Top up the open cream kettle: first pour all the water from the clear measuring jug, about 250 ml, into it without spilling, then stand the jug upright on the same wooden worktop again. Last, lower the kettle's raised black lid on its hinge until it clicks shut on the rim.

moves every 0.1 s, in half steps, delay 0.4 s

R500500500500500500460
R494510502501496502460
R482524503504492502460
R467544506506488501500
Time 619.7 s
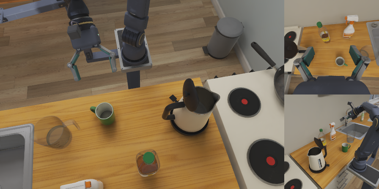C566 R471627323523561424403510479096e505597424

R453564509506484501500
R444576510503484500460
R440580508500486500460
R438582510498488501460
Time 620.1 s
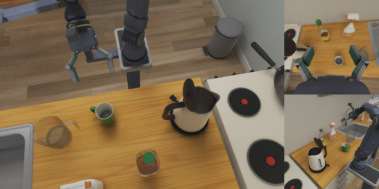C566 R467632324527563427404510474092e502595420

R436582511498490501467
R436582511497494502500
R438584510495496503500
R440584508495496503500
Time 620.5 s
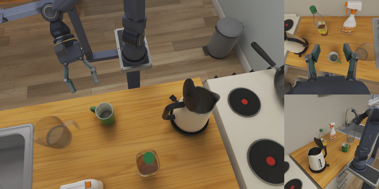C566 R454650326535563430408510463058e493593406

R439584507495496503500
R440586506493498505500
R442586504492500506500
R453582499493500505500
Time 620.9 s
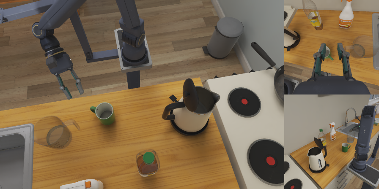C566 R440668328537561430409507459034e480595387

R469576490496500505500e445546450
R486560483e469536456
R496542483500502503500e484524470
R502524489
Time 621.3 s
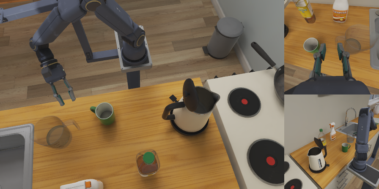C566 R428687329537558427410503457034e463605372

R504510495
R502502499
hold
hold
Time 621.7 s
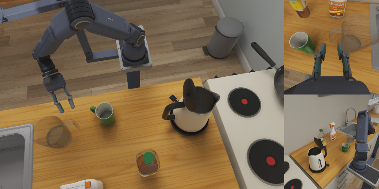C566 R426697325535557426410500457034e458611365

R502504496
R509510489
R515520477500502500500
R519528465498504501500
R521530461
R521530461
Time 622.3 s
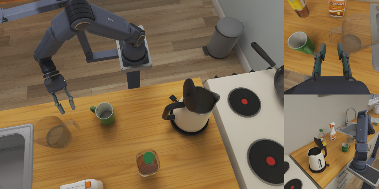C566 R427698325535558426409500458034e458611364

R516528464
R512524469
R510518476
R511514480
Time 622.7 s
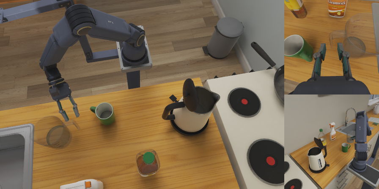C566 R431704317534557425409500459034e459614360

R506510488
hold
hold
R498498501500500500466
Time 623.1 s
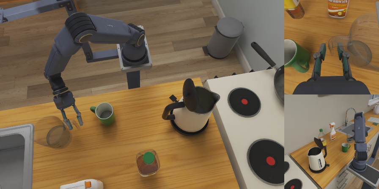C566 R434709310534557425409500459034e459616356

hold
R500500500
hold
hold
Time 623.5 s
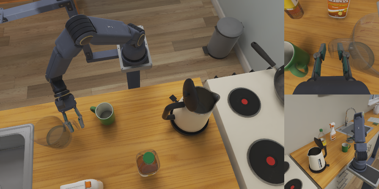C566 R434710310533557425409500459034e459616356

hold
hold
hold
hold
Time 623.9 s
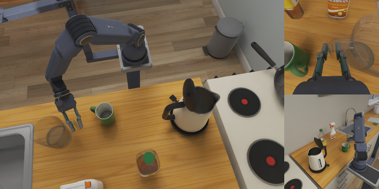C566 R434710310533557425409500459014e459616356

hold
R503482500
R507458503
R518432502500496500500
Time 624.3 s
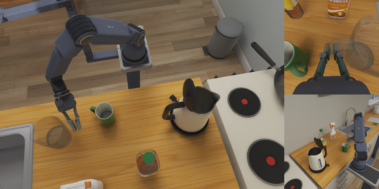C566 R434710310533557425409499459009e459616356

R531414502496492505500
R547406504496490508500
R561408506496490508500
R569416507495488506500
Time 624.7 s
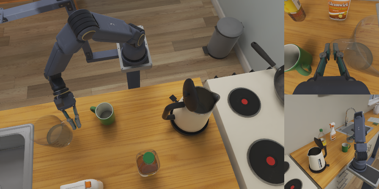C566 R436702310535558426409501458009e463611360

R575424508495486503500
R582428508498486501500
R585432509498488501500
R586436508497490502500
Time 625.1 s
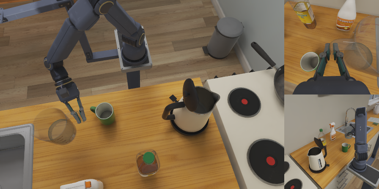C566 R451680312538558428413496451009e478598375

R589438508497490500500
R590440510497490500500
R590440510497490502500
R591442511497490502500
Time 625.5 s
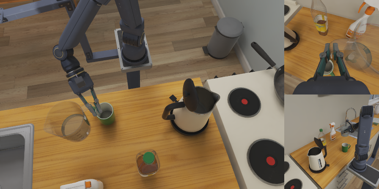C566 R470666313544558431417496444009e489593394

R590442512498490501500
R591442514498492501500
R591440514497492500500
R589440515497492500500
